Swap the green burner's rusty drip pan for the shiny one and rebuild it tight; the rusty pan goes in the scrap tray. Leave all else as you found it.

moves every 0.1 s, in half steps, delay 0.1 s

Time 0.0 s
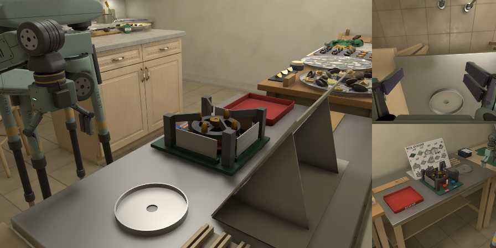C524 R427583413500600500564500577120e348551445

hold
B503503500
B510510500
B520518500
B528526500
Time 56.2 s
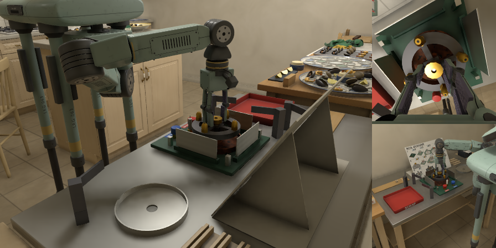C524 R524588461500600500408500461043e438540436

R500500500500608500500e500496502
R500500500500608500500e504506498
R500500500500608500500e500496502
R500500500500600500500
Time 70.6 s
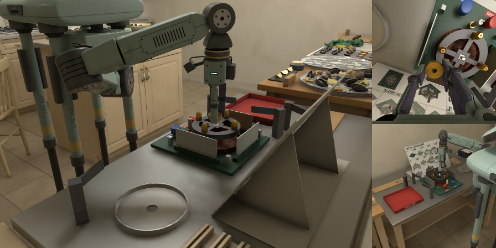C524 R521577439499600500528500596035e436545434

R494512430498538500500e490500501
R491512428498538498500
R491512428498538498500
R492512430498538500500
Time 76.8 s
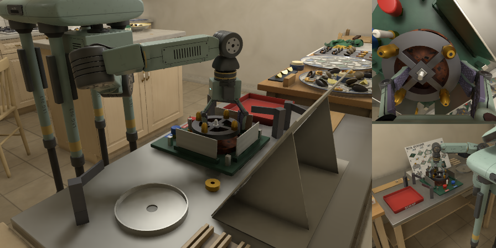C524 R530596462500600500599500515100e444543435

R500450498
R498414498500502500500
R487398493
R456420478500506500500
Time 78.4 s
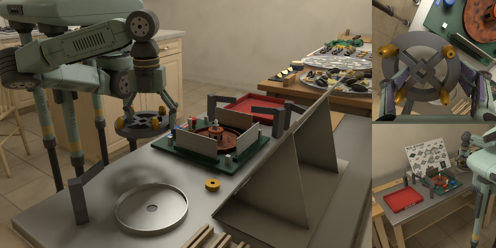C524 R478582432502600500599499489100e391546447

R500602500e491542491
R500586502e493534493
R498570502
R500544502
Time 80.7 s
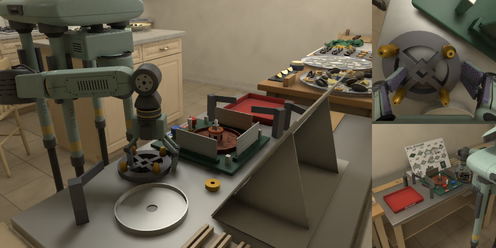C524 R478611432500600500599500489112e389557445

R498478502
R500456500
R500426500
R506408503
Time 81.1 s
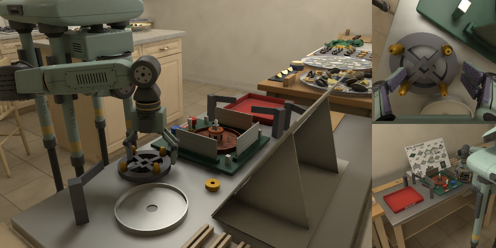C524 R477604432500600500599500489112e389555445

R524408516500496500500
R547420530500492500500
R568452542500490500500
R585478552500488500460
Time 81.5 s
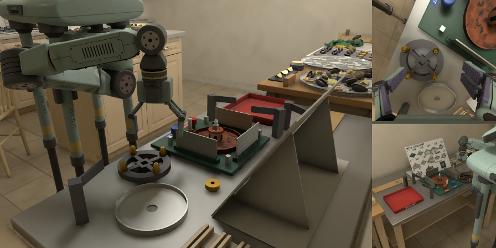C524 R484586436500600500600500493112e395546445

R592492558502486500460
R590496556502484500460e588476480
R590498556500484500460
R590498556500486498460
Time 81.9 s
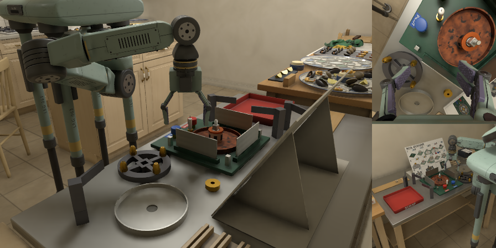C524 R504584448499600500600501504094e413540440

R590502556500486498500
R581508551500486498500e595520483
R555520535e569536482
R530528517500496500500e535526489
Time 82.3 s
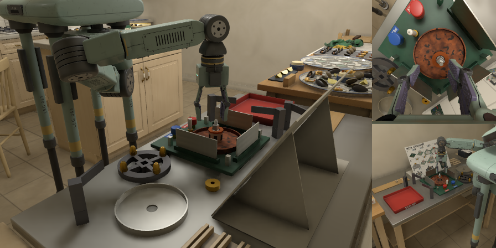C524 R522585460500600500599500514059e434539437

R511520505e510512495
R502506502e500500500
hold
hold
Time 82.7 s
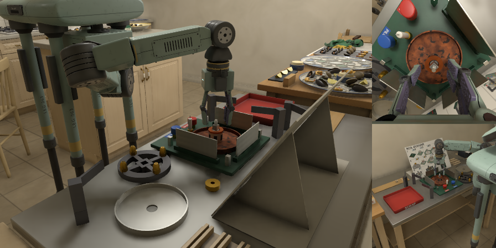C524 R524589461499600500599501515058e439542436

R500514500
R500528500
R500528500
R500522500502500498500
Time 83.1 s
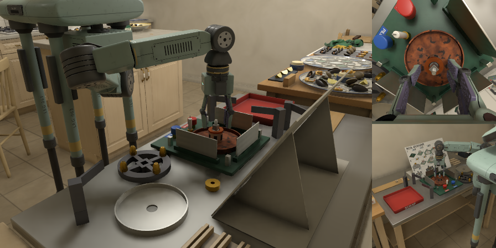C524 R524592461499600500599501515058e439543435

R500512500
R500504498500500500500
hold
R500500500500500500479
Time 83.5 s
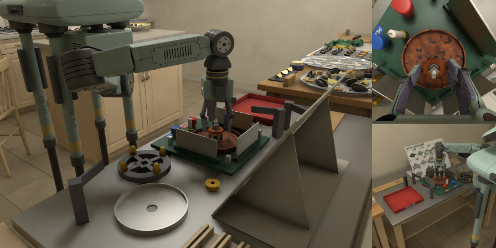C524 R524595461500600500599500515059e438545434

hold
hold
hold
hold
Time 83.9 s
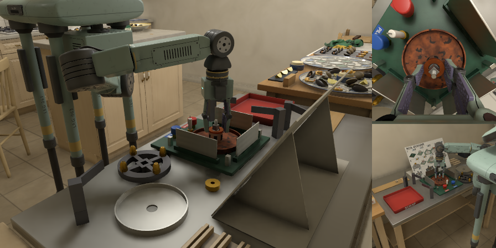C524 R524595461500600500599500515044e438545434

hold
hold
R500500500500500500492
hold
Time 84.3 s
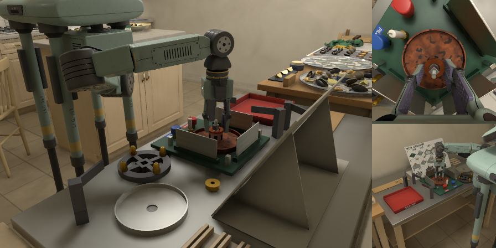C524 R524595461500600500599500515043e438545434

hold
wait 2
R500478500
R500452500
R500426498
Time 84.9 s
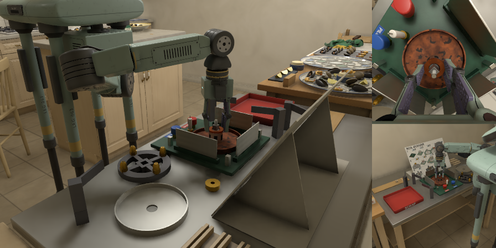C524 R524593461500600500599500515043e438544435

R495414492500502500500
R483432463500514500500
R466462433500526500500
R456486416500530500500
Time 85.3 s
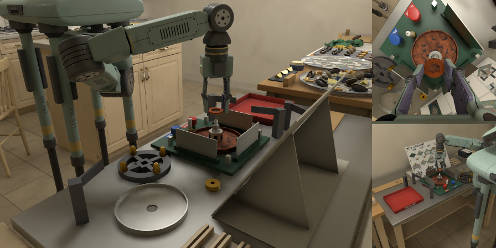C524 R522577458500600500599500510043e437538437

R453500410500532502500
R453506408498534502500
R453506408498536500500
R451510408498536500500
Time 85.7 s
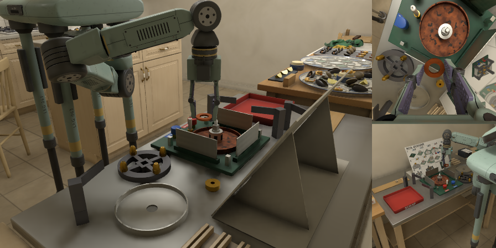C524 R513576439500600501599500487043e426539437

R456522414500532500500e462508504
R473552442500520500500
R485582471498510500500
R495600492
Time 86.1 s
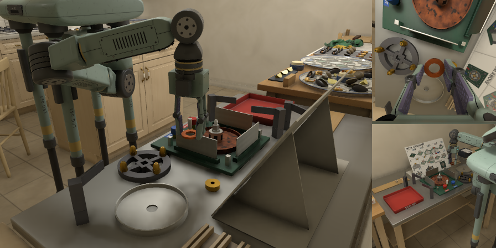C524 R504579422500600501594500466043e417542438

R498602500
R500588502
R500570500
R500546500
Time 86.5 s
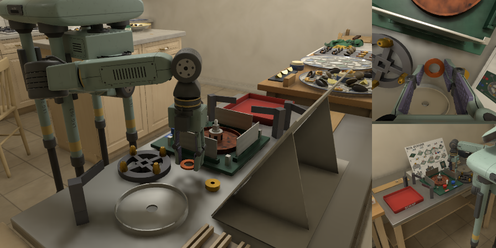C524 R503603421500600500593500463043e414552435

R500526500
R500510500
hold
hold
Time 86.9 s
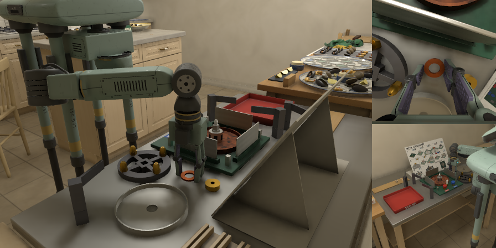C524 R503609420500600500593500463043e414555434

R500502500500500500513
hold
hold
hold
hold
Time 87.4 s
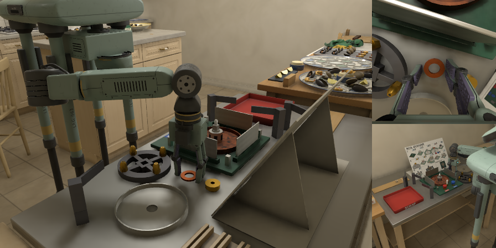C524 R503609420500600500593500463055e414555434

hold
R500488500
R500464500
R500432502
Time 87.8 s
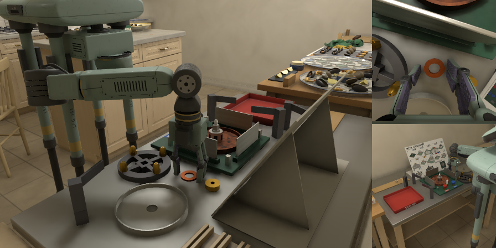C524 R503609420500600500593500463056e414555434

R502406502
R510404519500494500500
R524418546500482500500
R539444573500472502500
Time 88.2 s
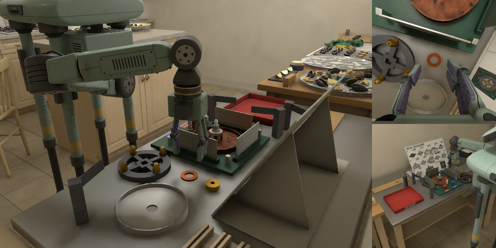C524 R504591422501600500594499465056e416547436

R547476590500466502500
R551496598500464500500
R552500602502462500500
R549508598502464500500
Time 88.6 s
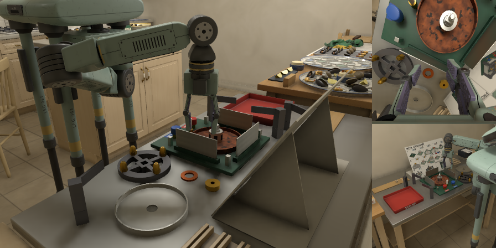C524 R513584440500600500599500488056e425542436

R547522592500466500500
R537536571500474500500
R520544538502486500500e524512496
R507536513
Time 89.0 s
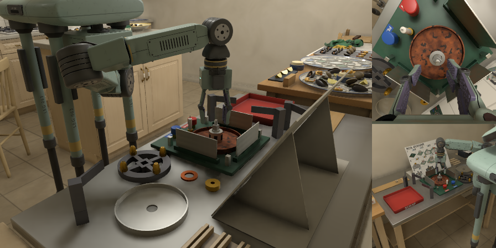C524 R523588459500600499599501513056e438543435

R502518502
hold
R500500500
hold
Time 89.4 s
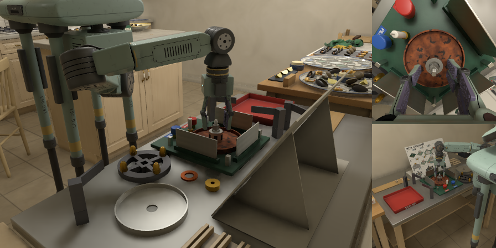C524 R524593461500600500599500515056e439544435

R500510500
R500528498
R500536498
R500532500500498500500
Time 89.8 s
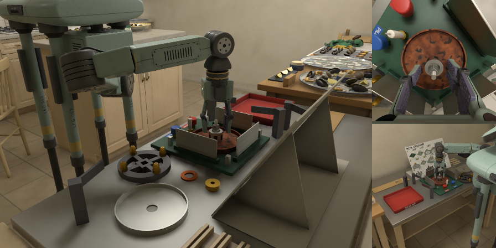C524 R524596461500600500599500514056e438545434

R500520500
R500510500
R500502500
hold
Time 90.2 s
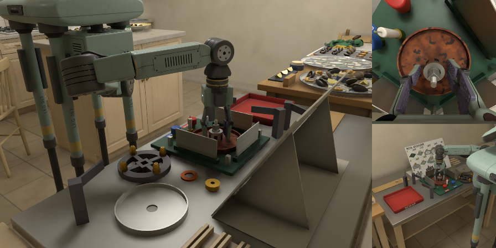C524 R524600461500600500599500515056e438548433

R500500500500500500475
hold
hold
hold
hold
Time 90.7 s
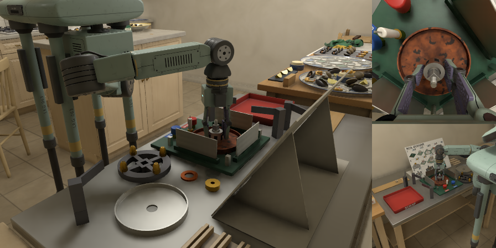C524 R524600461500600500599500515041e438548433

hold
hold
hold
hold
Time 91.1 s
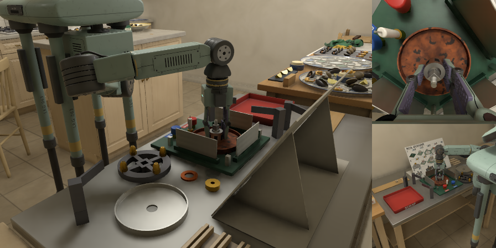C524 R524600461500600500599500515040e438548433

hold
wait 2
R502478500
R502450500
R502420500
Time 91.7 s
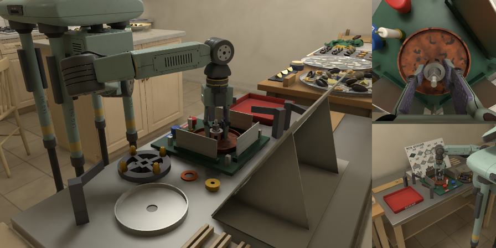C524 R524599461500600500599500515039e438547434

R502404500
R505398506
R509402515
R530438543
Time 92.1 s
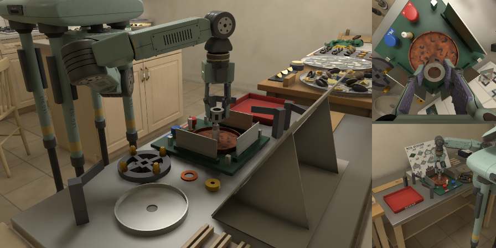C524 R524580461500600500599500515039e440539437

R551480572
R564498586e584490518
R564500586e592506518
R562500587
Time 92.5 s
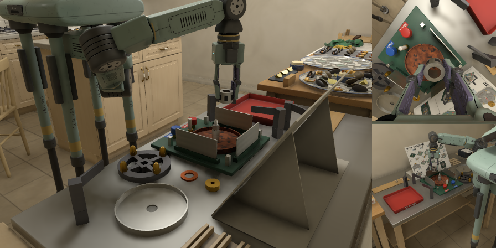C524 R534572474499600500599501515039e453533441

R560504585
R556514579
R546532566e566522520
R527566536e546554494
